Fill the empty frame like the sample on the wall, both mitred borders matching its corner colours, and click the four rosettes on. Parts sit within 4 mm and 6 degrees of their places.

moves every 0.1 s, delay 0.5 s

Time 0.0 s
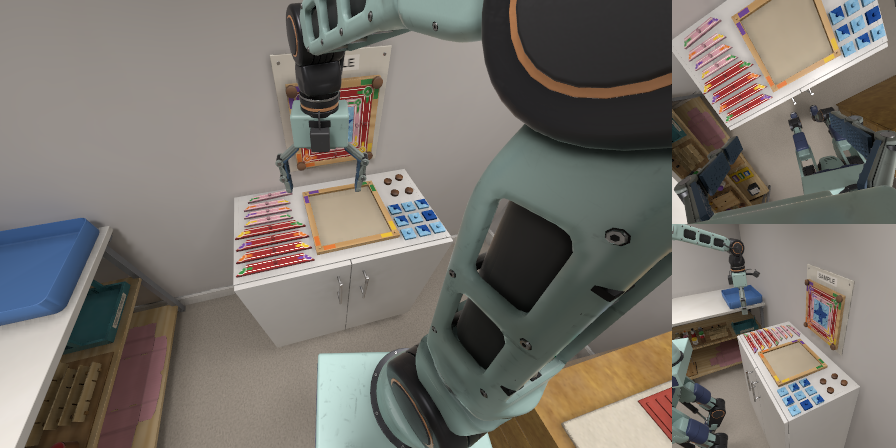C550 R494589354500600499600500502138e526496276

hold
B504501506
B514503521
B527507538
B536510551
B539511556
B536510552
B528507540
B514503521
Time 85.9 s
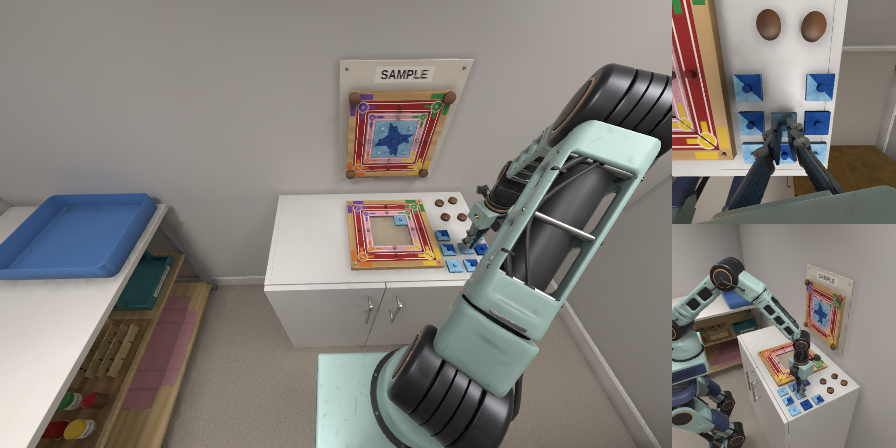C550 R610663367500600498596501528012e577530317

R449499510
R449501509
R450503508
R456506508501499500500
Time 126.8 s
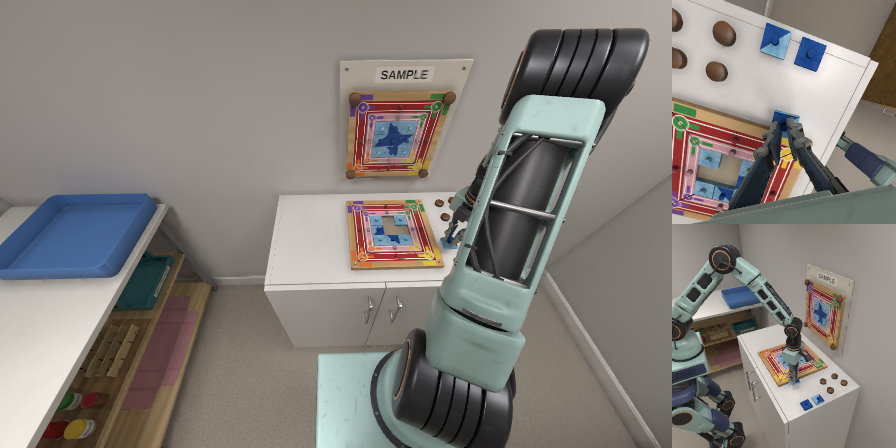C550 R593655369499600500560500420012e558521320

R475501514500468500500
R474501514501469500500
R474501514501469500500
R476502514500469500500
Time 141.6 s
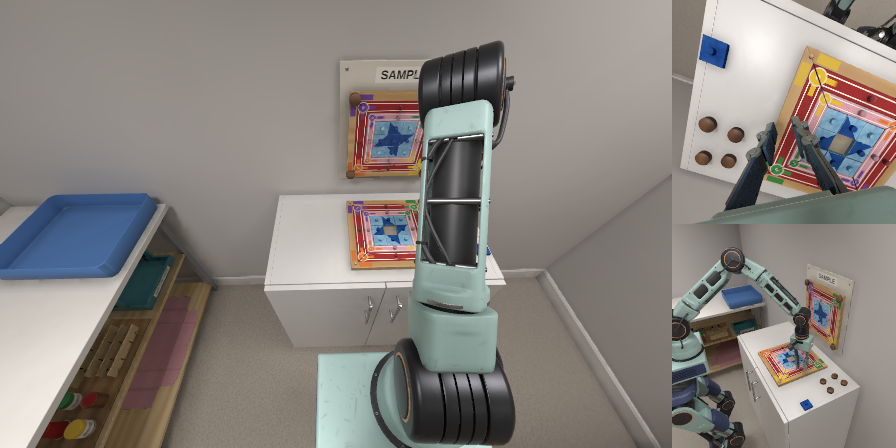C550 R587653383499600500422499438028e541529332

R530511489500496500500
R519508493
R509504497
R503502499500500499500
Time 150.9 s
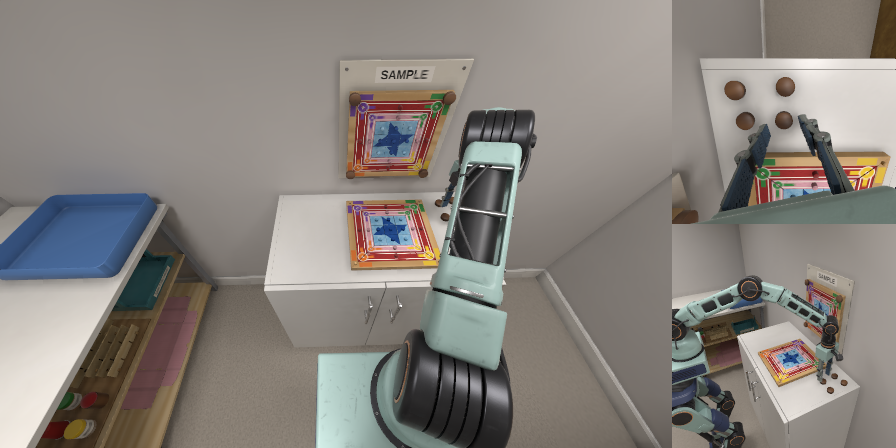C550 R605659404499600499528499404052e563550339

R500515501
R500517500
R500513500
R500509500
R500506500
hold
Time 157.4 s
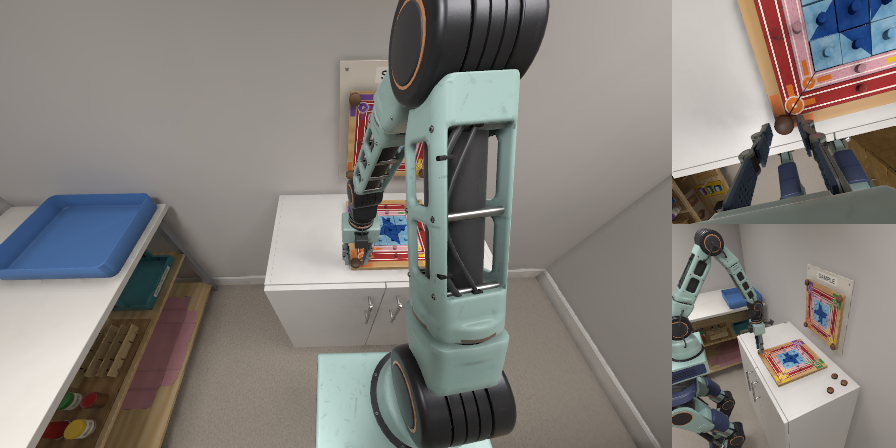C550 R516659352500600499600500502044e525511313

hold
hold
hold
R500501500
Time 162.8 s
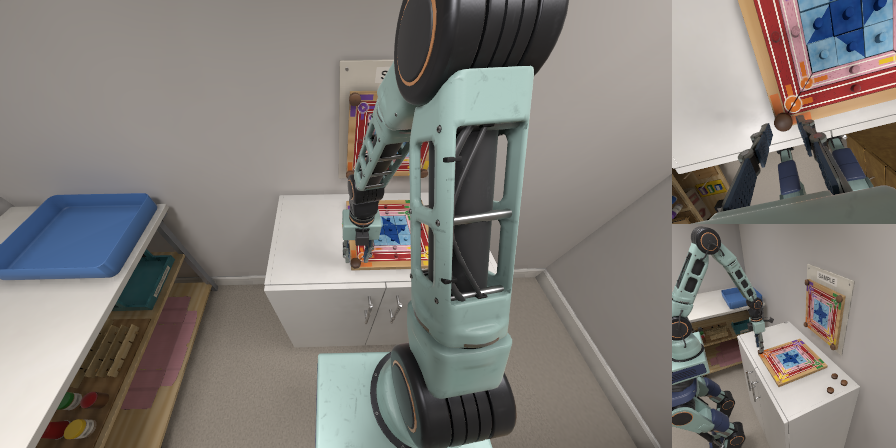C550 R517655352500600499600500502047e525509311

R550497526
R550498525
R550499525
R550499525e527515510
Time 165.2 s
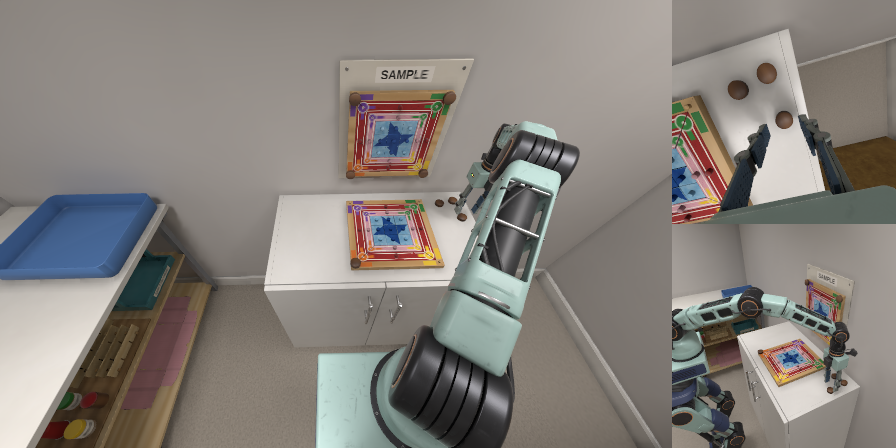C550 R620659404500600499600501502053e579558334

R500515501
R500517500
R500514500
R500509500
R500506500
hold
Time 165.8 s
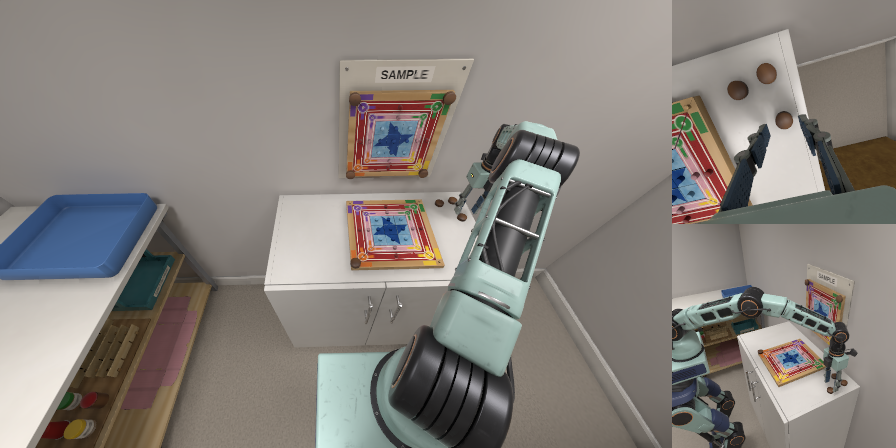C550 R620660404500600499600500502053e579558334

hold
hold
R500500500500500500460
R500500500500500500460
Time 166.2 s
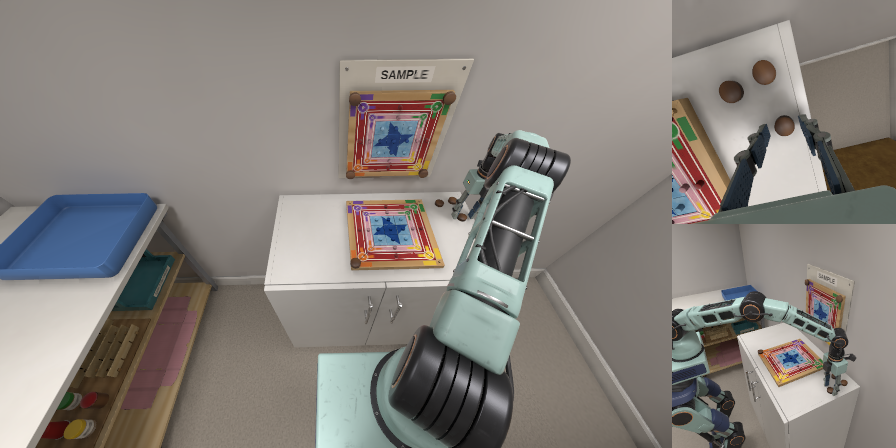C550 R620666404500600499600500502053e580562335

R500500500500500500460
R500500500500500500460
hold
hold
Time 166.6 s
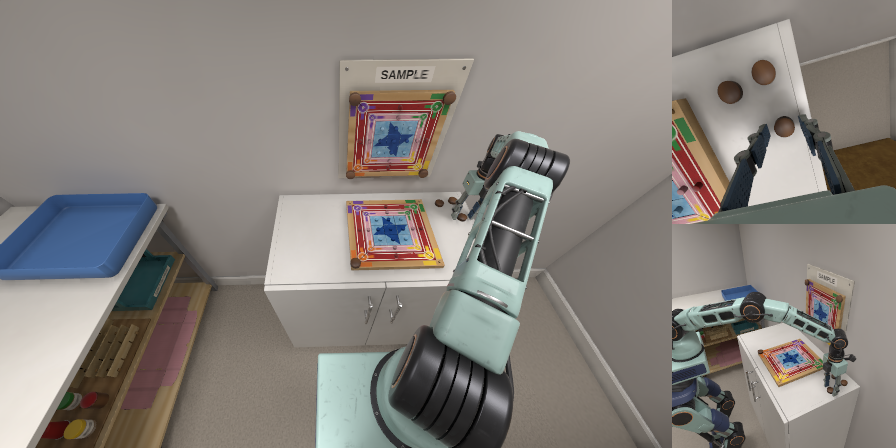C550 R620667404500600499600500502053e580562335

R500493500
R500481500
R496474494
R488475484
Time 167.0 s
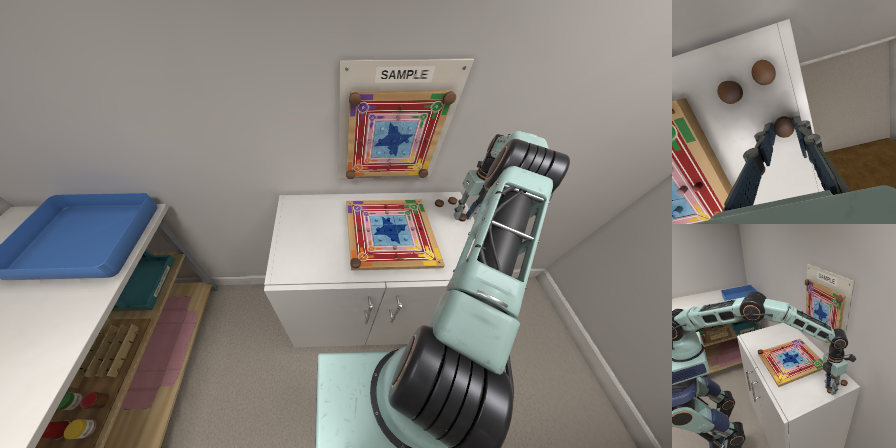C550 R620667404500600499600500502033e580562335

R481479473
R474484463
R471491458499500501500
R469496457
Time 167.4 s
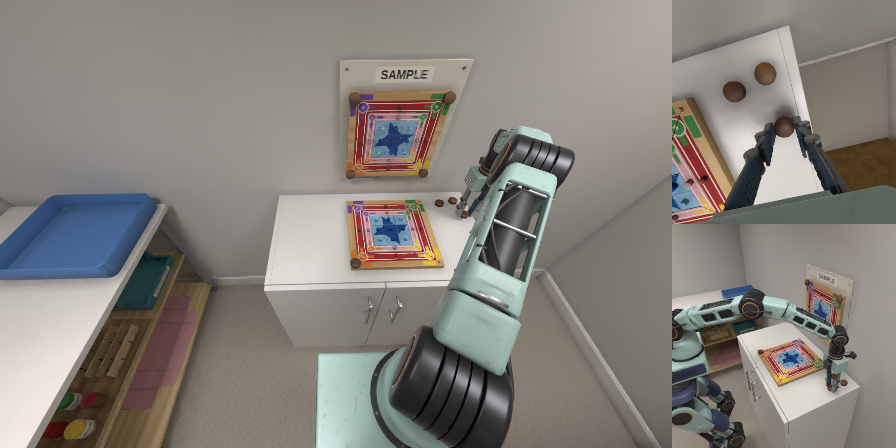C550 R620661404500600499600500502033e579560334

R469499457
R470500458
R470501458
R470503457
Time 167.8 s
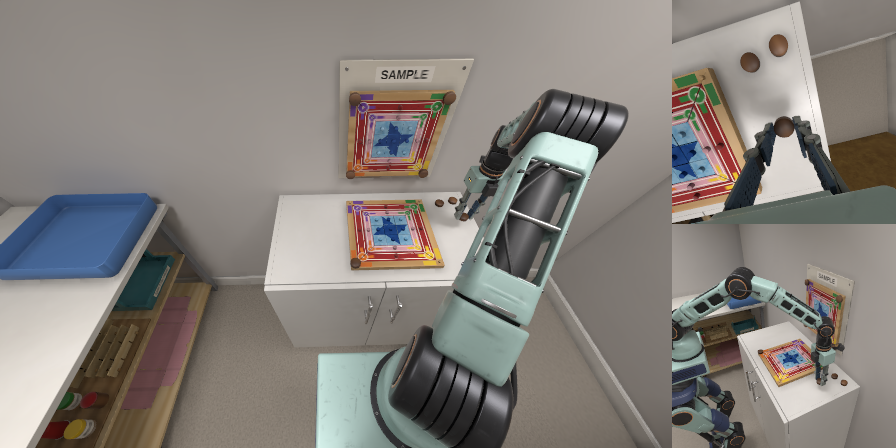C550 R611653391500600500600500502033e575540327

R472506461
R477510467
R484511477
R490509486
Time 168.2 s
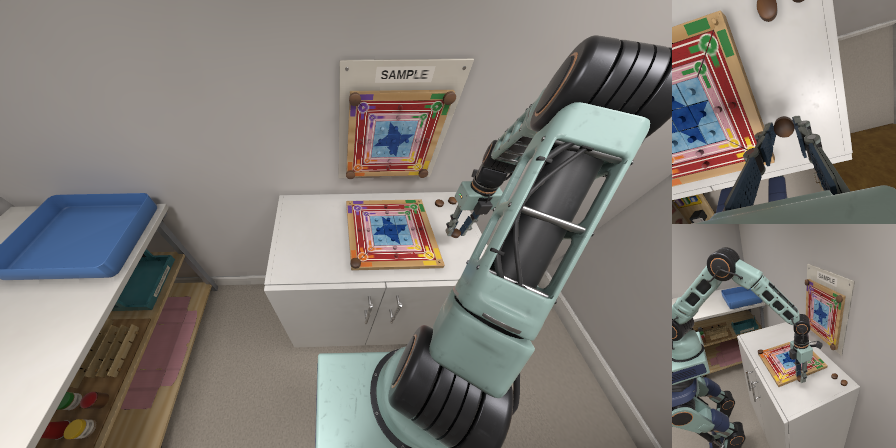C550 R597653372500600500600500502033e568523317

R494505493
R498502497
hold
hold
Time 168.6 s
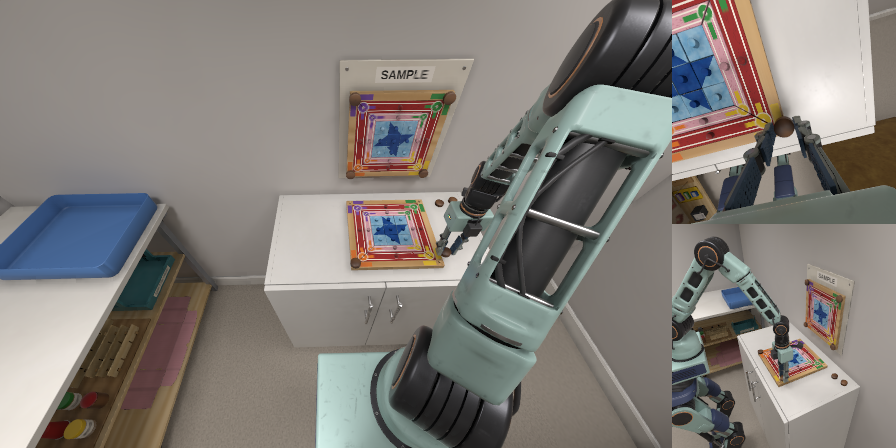C550 R586656356500600499600500502033e563515311

hold
hold
hold
hold
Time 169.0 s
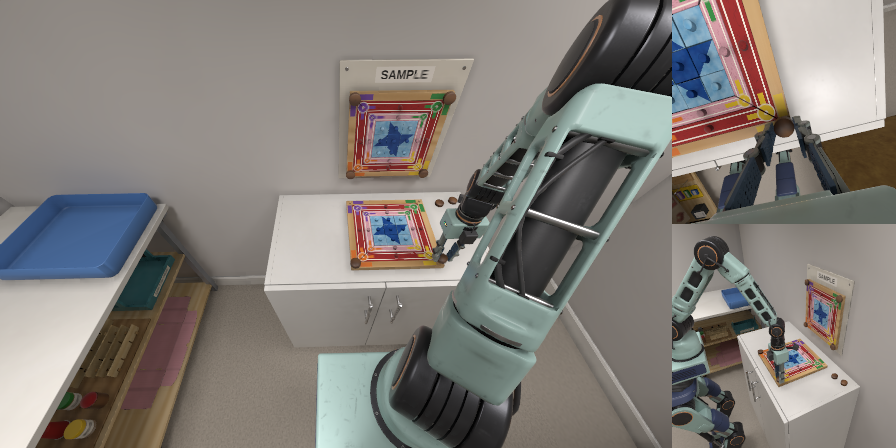C550 R584658353499600499600501502033e563515310

R499502500
R499505500
R499505500
R500504500
R500504499
R500505500
R500504500501500499500
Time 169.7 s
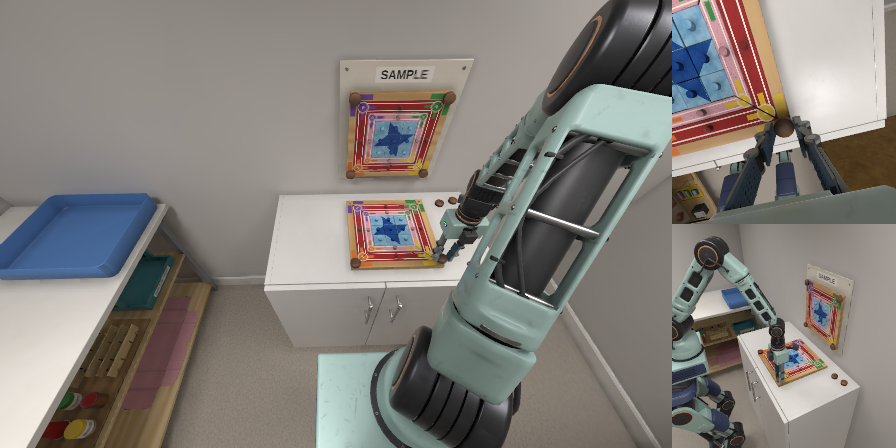C550 R584658353499600499600501502033e563515311

R500503500
R500501500500500500500
hold
hold
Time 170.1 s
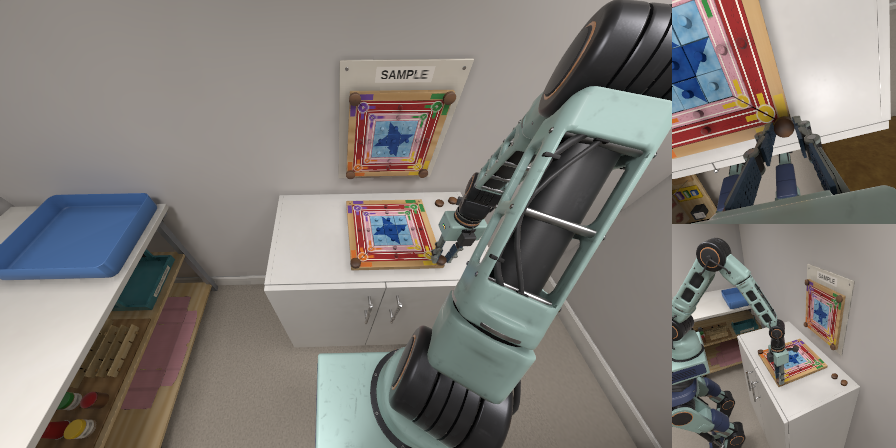C550 R584660353499600499600501502033e563516312

R500500500500500500510
hold
hold
hold
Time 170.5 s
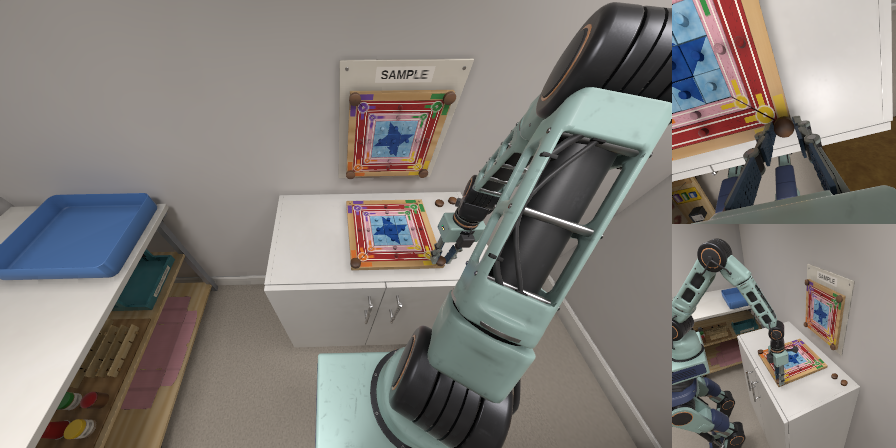C550 R584662353500600499600500502033e563517312

R500496500
R500489500
R500488499
hold
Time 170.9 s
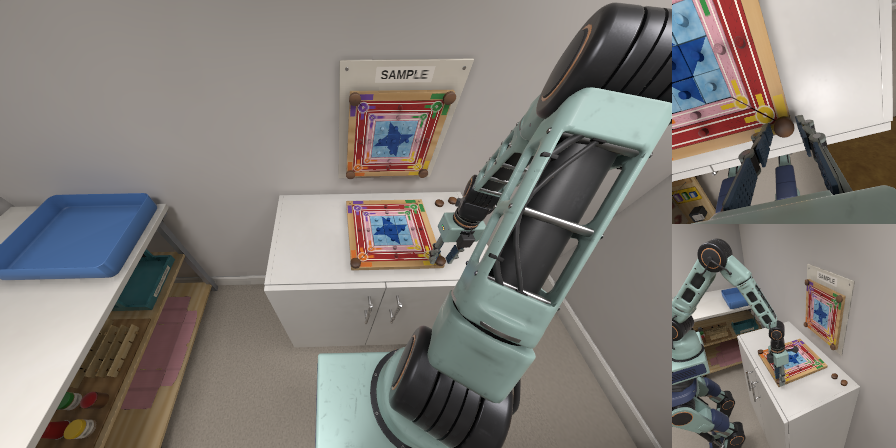C550 R584662353500600499600500502043e563517312

R500499500
R499500500500500500471
hold
R500500500
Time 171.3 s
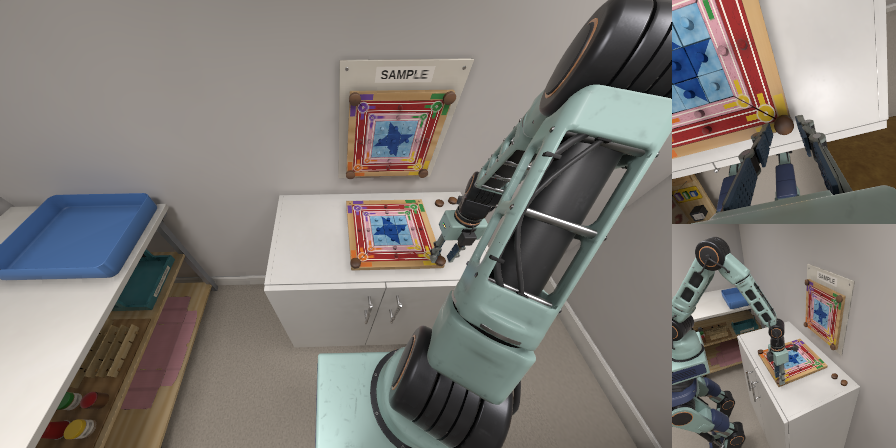C550 R584659353500600499600500502043e563515311

hold
hold
hold
hold
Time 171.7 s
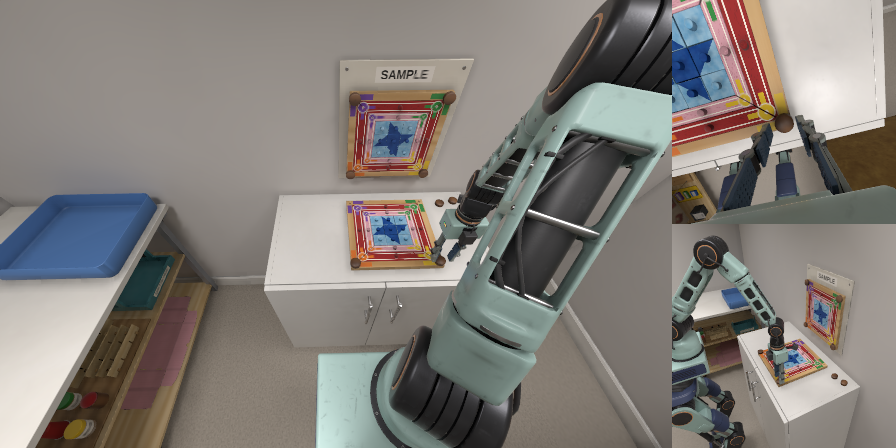C550 R583658353500600499600500502043e562514310

R500503500
R500507500
R500511501
R500513501
R500514501
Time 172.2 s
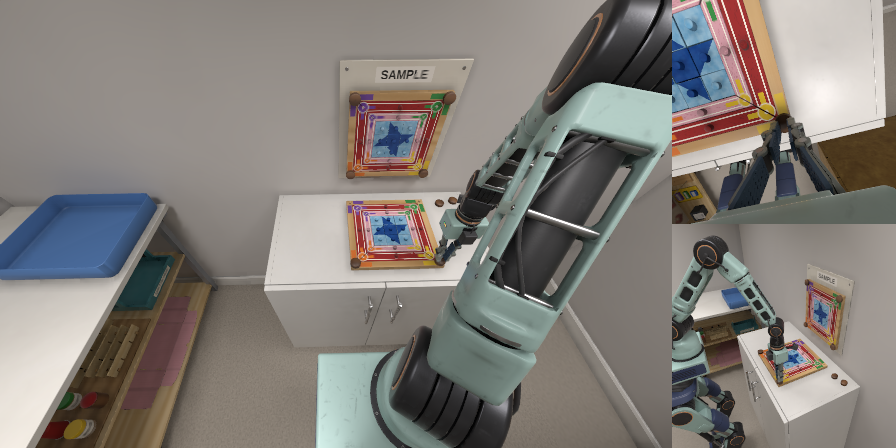C550 R583658353500600499600500502014e562514310

R500512501
R500505500
R500498500
R500496500
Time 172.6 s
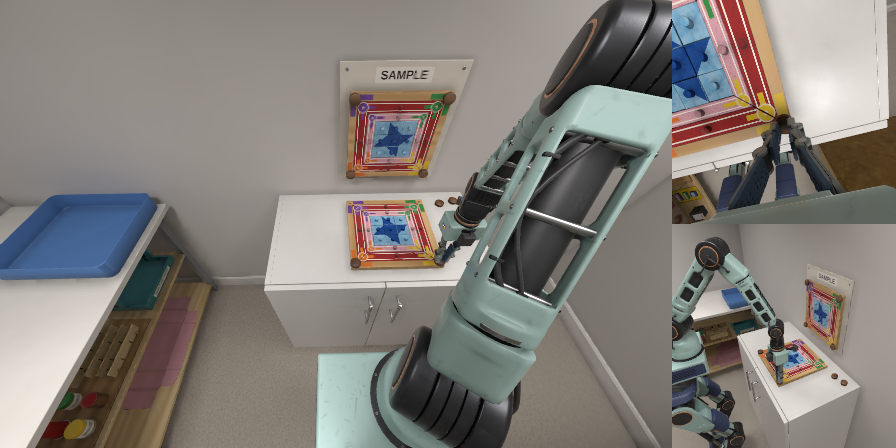C550 R584659353500600499600500502014e563516312

R500495500500500500530
hold
hold
hold
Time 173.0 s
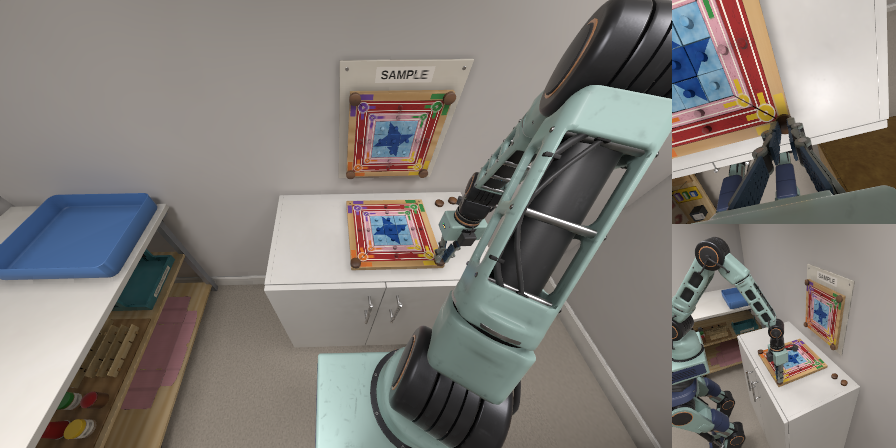C550 R583659353500600499600500502014e563515311

hold
hold
R500501500
R500505500
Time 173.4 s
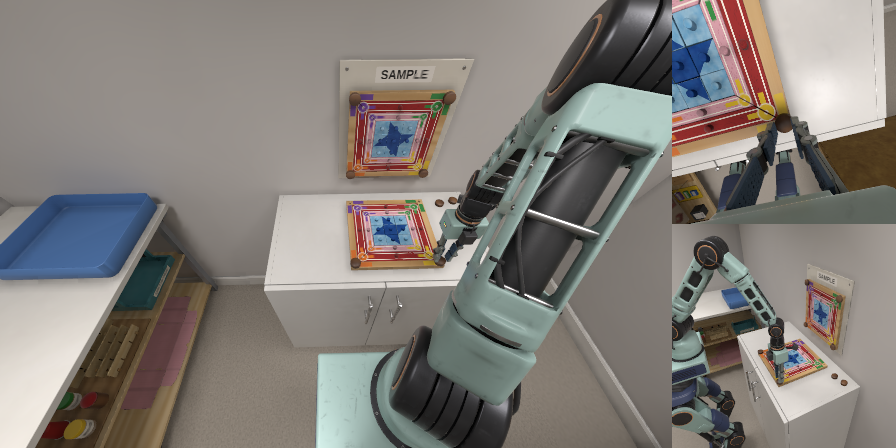C550 R584658353500600499600500502027e562515310

R500510500
R500509501
R500505501
hold
hold
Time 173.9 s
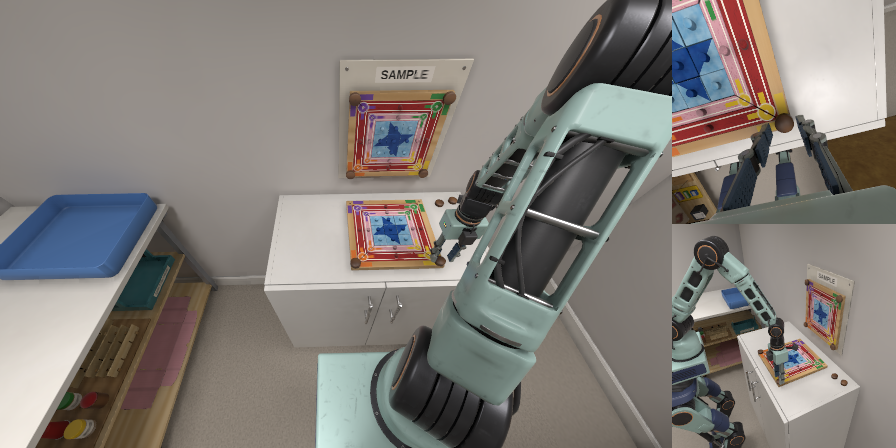C550 R584658353500600499600500502044e562515310

R500500499500500500460
R500500499500500500460
R500500500500500500460
R500500500500500500466
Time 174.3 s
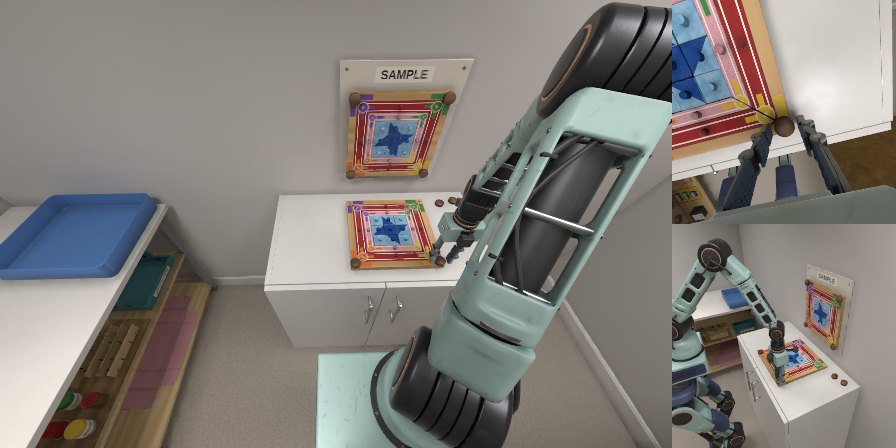C550 R583662353500600499600500502044e563517312

hold
hold
hold
R500499500
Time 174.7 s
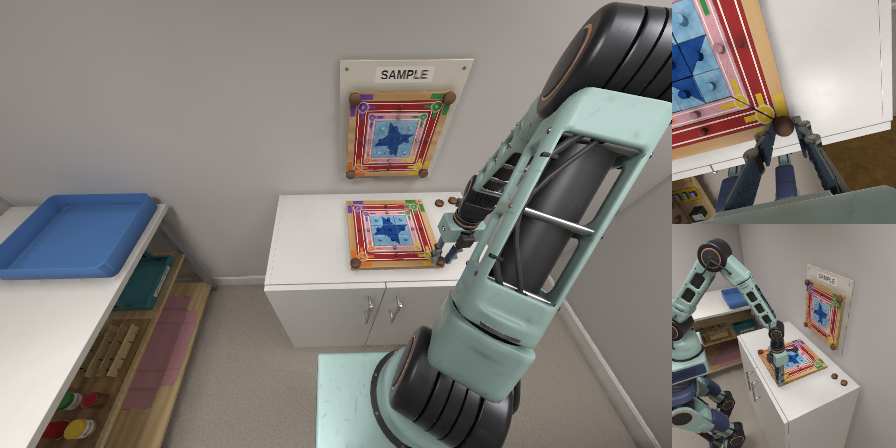C550 R584661353500600499600500502034e563517312

R500498500
hold
hold
hold
R500499501
R500500501500500500511
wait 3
R499498499
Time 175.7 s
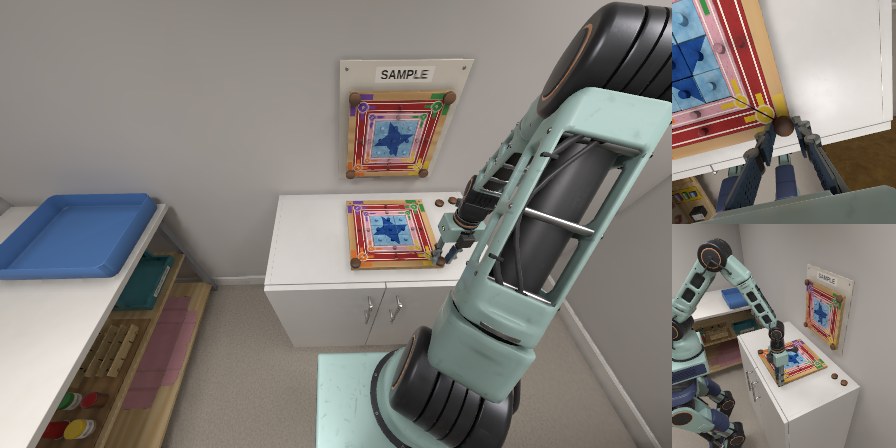C550 R584661353500600499600500502033e563517312

R500488499
R501478502500500500508
R506483513501499500500
R512494526502498500500
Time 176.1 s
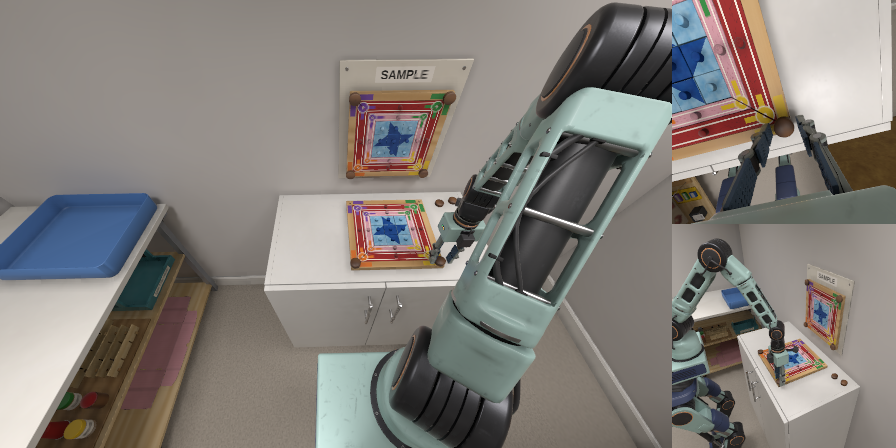C550 R584661353500600499600500502044e563517312

R519498539504496501500
R523496547505495501500
R525496549506495500500
R524498551506495500500
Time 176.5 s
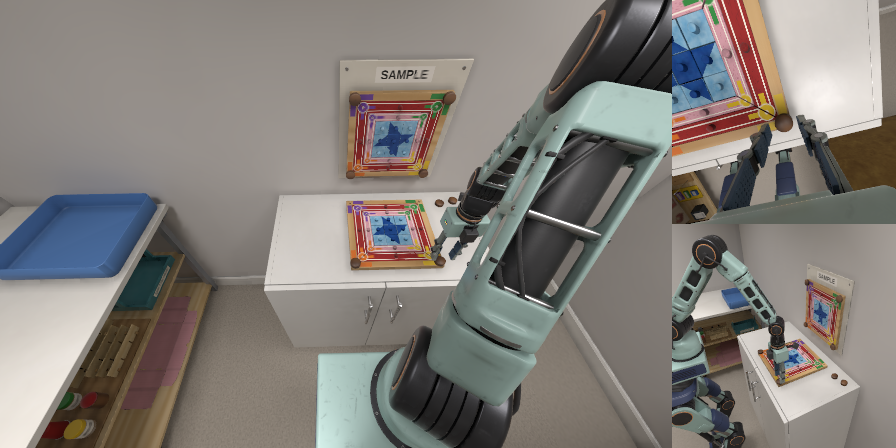C550 R584655354500600499600500502051e562514310

R524499550506495501500
R525499550507495501500
R525501551507494500500
R525502551506494500500
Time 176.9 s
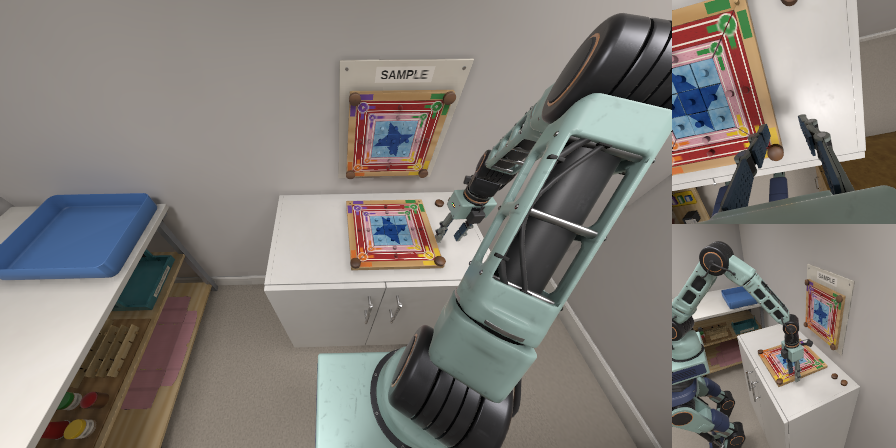C550 R593653372499600505600501508052e567519313

R524504551506495501500
R524505549507495501500
R521507543507495501500
R517509535506496501500
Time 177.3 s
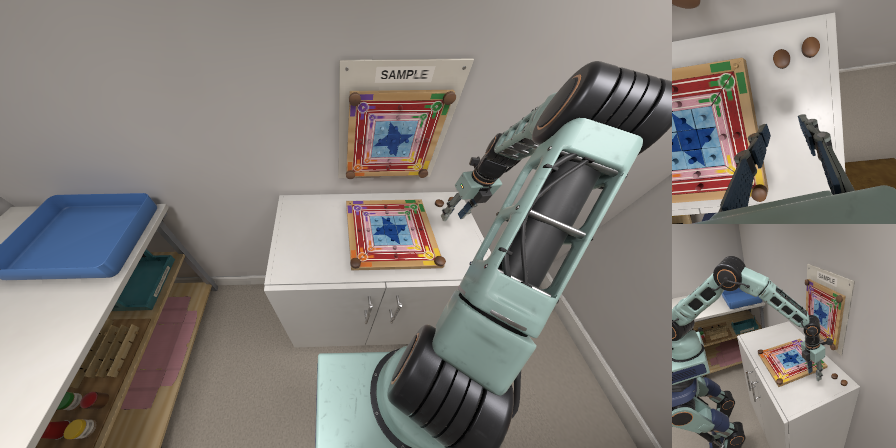C550 R604653394497599513599501516052e575530320

R511509523504498500500
R506507514
R503503506
R502501502
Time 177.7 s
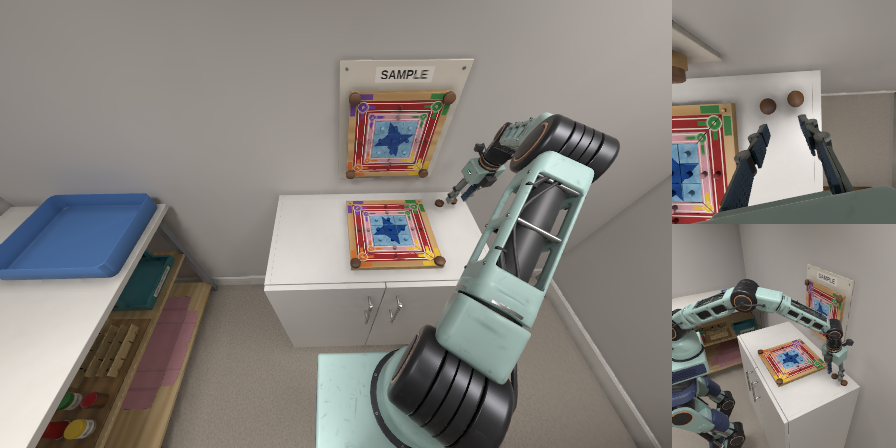C550 R614655416493598521597501525052e582549328

R501500500501500500500
hold
hold
hold
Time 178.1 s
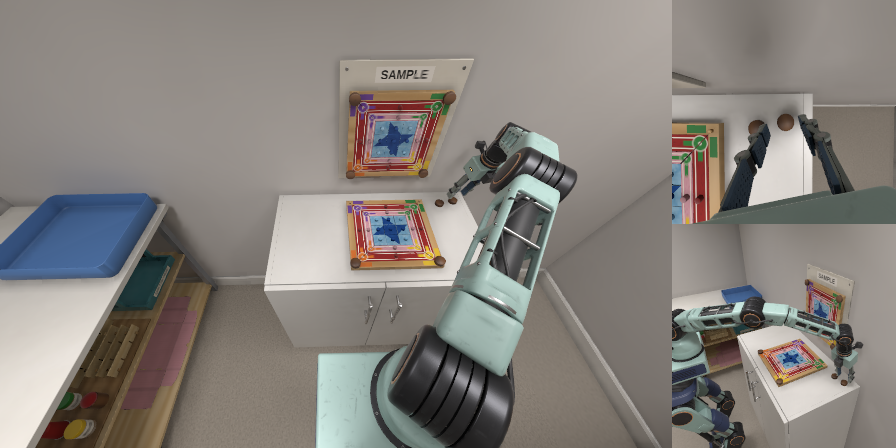C550 R619658424492597524596501528052e584566333

hold
R499508501
R498516501501499500500
R498518501
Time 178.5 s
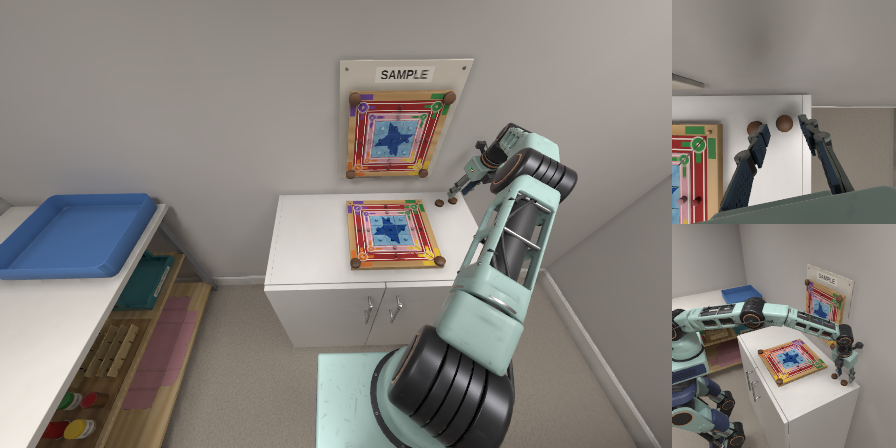C550 R619658425492596525596501528052e584566333

R500514500
R500509500
R500506500
hold
R500501500
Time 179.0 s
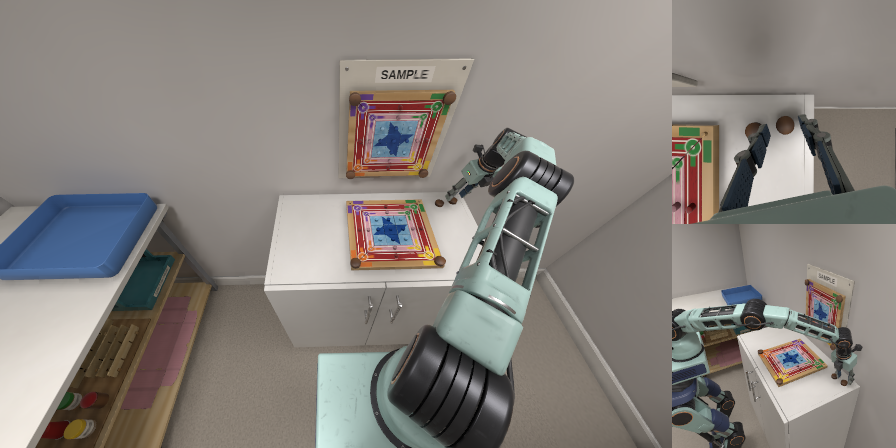C550 R618663425492596526596501528052e584568333

R500500500500500500460
R500500500500500500460
R500500500500500500460
R500500500500500500460
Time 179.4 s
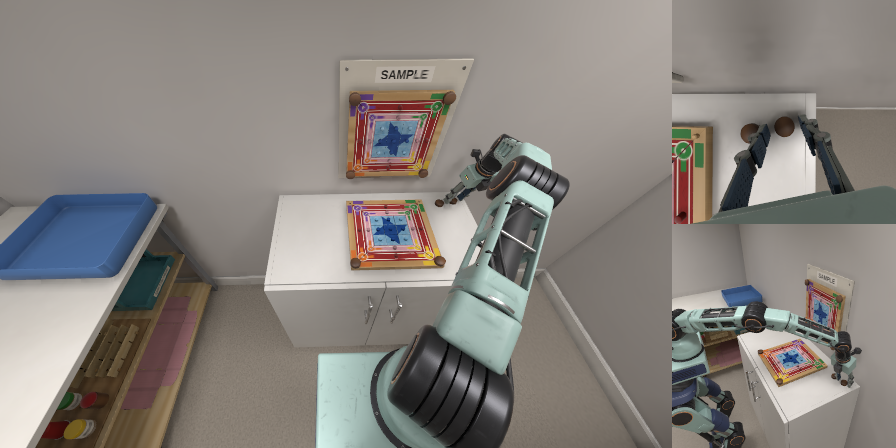C550 R618666425492596526596501528052e585570334

hold
hold
R500498500
R500487500
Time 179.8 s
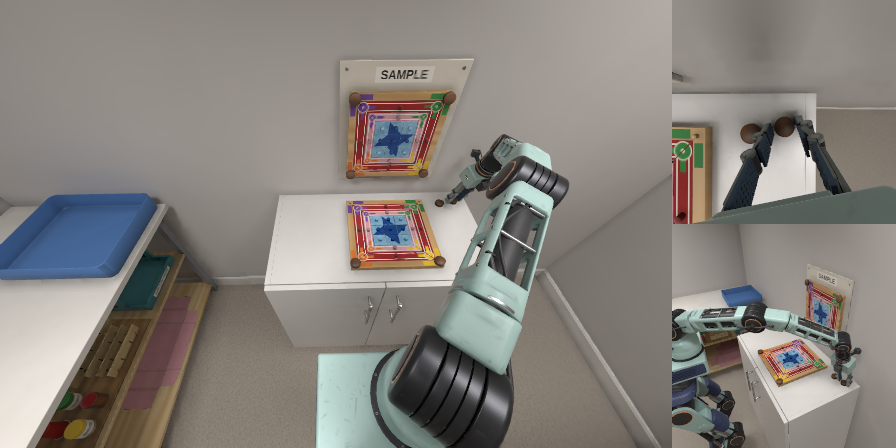C550 R618666425492596526596501528034e585570334

R498476500
R488474498
R476479496
R464485495499500500500
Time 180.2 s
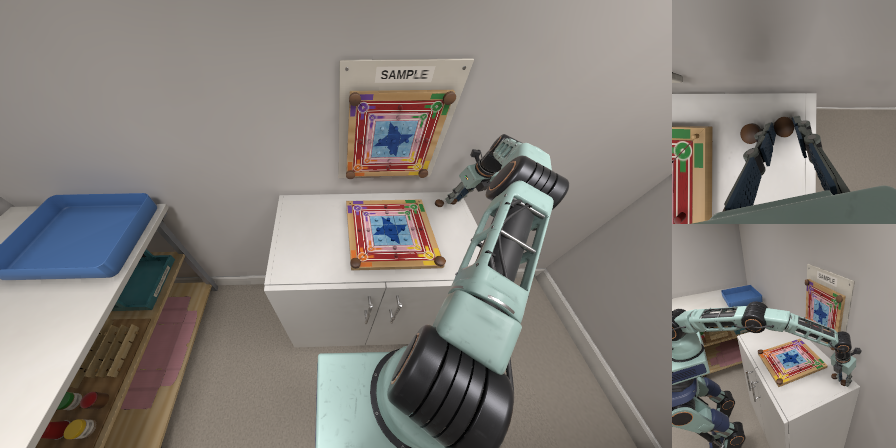C550 R618666425492596526596501528033e585570334

R457491493
R454496493
R454500493
R459505494
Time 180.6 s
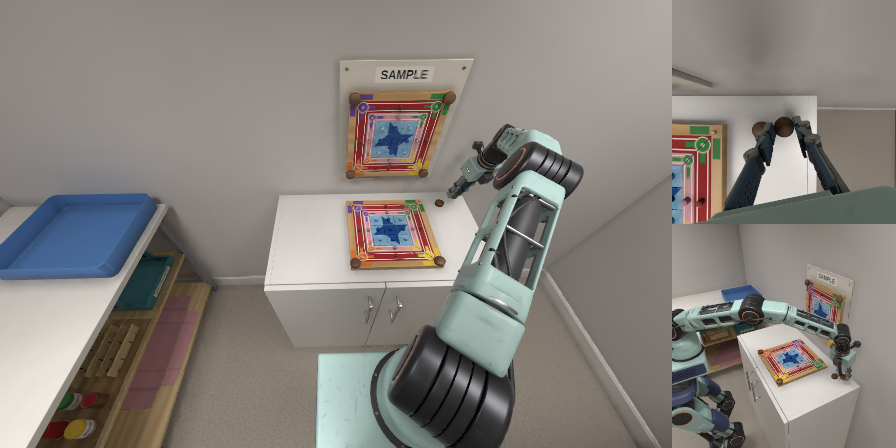C550 R616658425492596526596501528033e584563333

R468508495
R480507497
R489506498
R495503500
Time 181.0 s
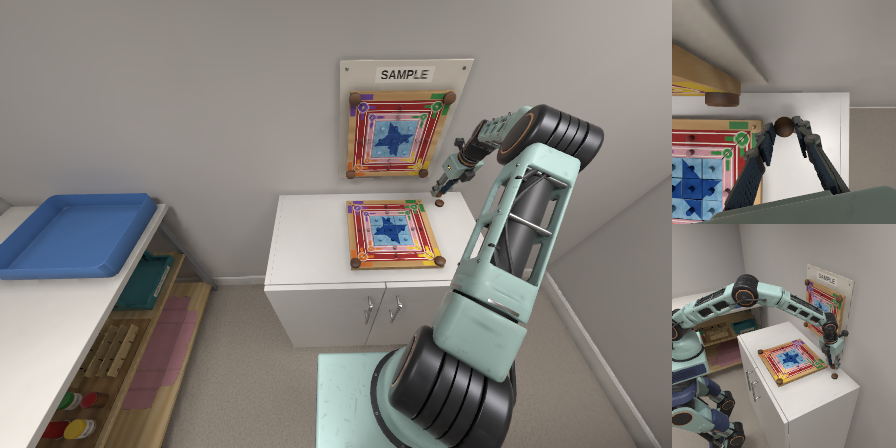C550 R599654422492596526596500528033e576547331

hold
R500500500
hold
hold
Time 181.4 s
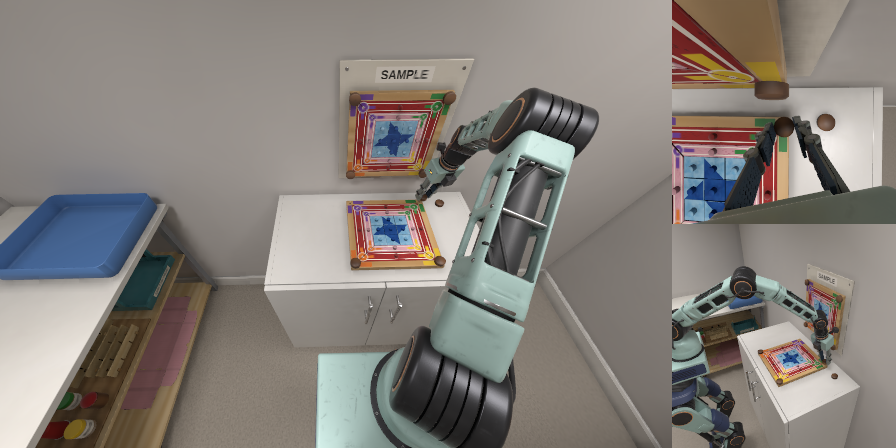C550 R584657420492596525596500528033e570541331

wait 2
R499503500
R498506501
R499506501
R500504500500501500500
R500504500
R500505500
